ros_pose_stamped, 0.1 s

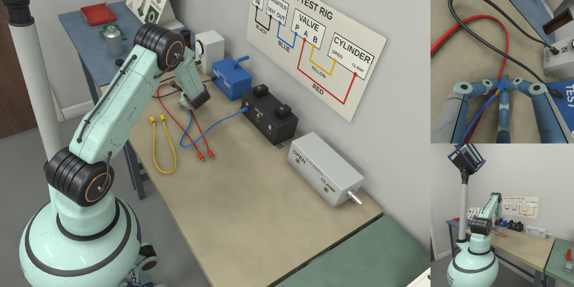R 438 460 16, 15 75 -64, 97 -1 23, 12, tips 0 -17 145, 11 6 143, -9 10 143. Base. Camera 45 -589 924, 31 61 -73, 90 -43 2
pose: {position: {x: 0.4375, y: 0.4603, z: 0.0164}, orientation: {x: -0.608, y: -0.671, z: -0.365, w: 0.215}}
gripper: {position: 0.0123}
thumb: {thumb_x: 0.0000, thumb_y: -0.0167, thumb_z: 0.1447}
index: {index_x: 0.0107, index_y: 0.0063, index_z: 0.1428}
middle: {middle_x: -0.0091, middle_y: 0.0098, middle_z: 0.1429}
base: {forward: 0.0000, left: 0.0000, turn_left: 0.000}

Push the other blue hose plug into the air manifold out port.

pose: {position: {x: 0.4373, y: 0.4610, z: 0.0146}, orientation: {x: -0.609, y: -0.671, z: -0.365, w: 0.217}}
gripper: {position: 0.0000}
thumb: {thumb_x: 0.0000, thumb_y: -0.0120, thumb_z: 0.1426}
index: {index_x: 0.0081, index_y: 0.0046, index_z: 0.1417}
middle: {middle_x: -0.0073, middle_y: 0.0044, middle_z: 0.1409}
